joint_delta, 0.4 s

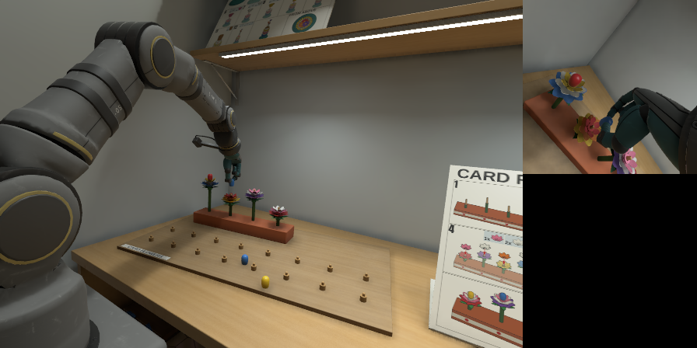R joints -13 35 6 75 -9 33 8, 621 177 150, 0 0 -100, 97 25 0, 5, tips 14 26 91, 15 50 92, 6 38 52. Torso joints 498. Base. Camera -11 -340 314, 83 54 -16, 55 -83 5

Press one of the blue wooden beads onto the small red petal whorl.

R492512493496496500510495t501508496i501493496m500500500 B500500500
